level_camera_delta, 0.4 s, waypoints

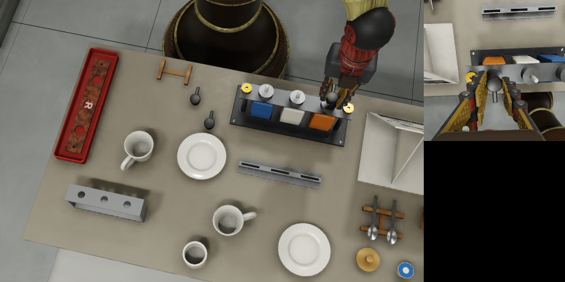R 280 1036 490, 0 100 0, -98 0 21, 26. Camera 1221, 0 94 34, 100 0 0

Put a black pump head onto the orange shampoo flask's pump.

R500500500500500500517
